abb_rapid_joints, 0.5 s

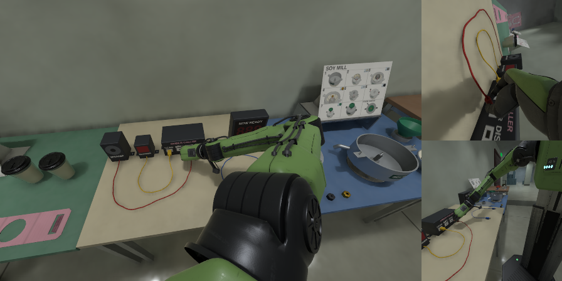R joints -36 71 113 -26 17, 420 -444 47, 40 -53 -75, 80 60 0, 3, tips 15 34 123, 16 58 125, 7 45 62, -10 43 56. Torso joints 726. Base. Head -60 47. Camera 90 -70 662, 34 -60 -73, -87 -50 0
MoveAbsJ [-35.7,70.5,112.7,-26.2,17.1], vmax, fine, tool0;
g_MoveTo 3.0;
Set_thumb [14.8,33.9,123.5];
Set_index [16.1,58.4,124.7];
Set_middle [6.9,45.4,62.2];
Set_ring [-10.2,43.0,55.7];
Set_torso [726.4];
Set_base [0.0,0.0,0.0];
Set_head [-60.0,46.5];

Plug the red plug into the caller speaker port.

MoveAbsJ [-35.6,70.7,112.3,-26.0,17.2], vmax, fine, tool0;
g_MoveTo 0.0;
Set_thumb [16.4,43.8,121.5];
Set_index [17.1,49.3,121.7];
Set_middle [6.9,45.4,62.1];
Set_ring [-10.2,43.0,55.6];
Set_base [-0.1,0.0,0.0];
